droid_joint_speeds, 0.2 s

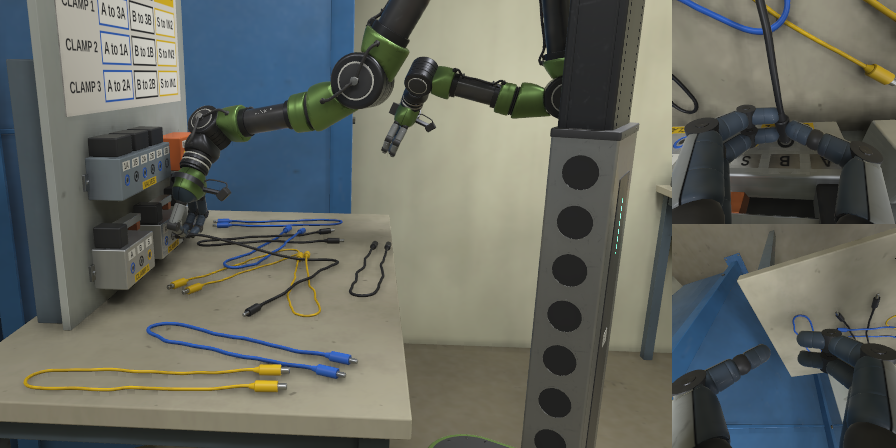R joints -17 -19 122 -39 -81 -86, 432 -185 193, 36 13 -92, -34 94 0, 26, tips 0 -22 129, 12 21 131, -12 21 131. L joints 14 23 56 -39 -76 -73, 595 411 67, 19 1 -98, -31 95 -5, 5, tips 0 10 127, 12 -13 131, -12 -12 132. Torso joints 830. Base. Camera -321 1254 405, 52 -82 -25, -84 -54 1

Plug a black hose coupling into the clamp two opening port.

[0.00, 0.01, -0.01, 0.00, -0.01, 0.00, 0.79, 0.000, 0.000, 0.000, 0.000, 0.000, 0.000, 0.000, 0.000, 0.000, 0.02, 0.15, -0.26, -0.02, 0.09, 0.05, 1.00, 0.000, 0.000, 0.000, 0.000, 0.000, 0.000, 0.000, 0.000, 0.000, 0.000, 0.000, 0.000, 0.00]
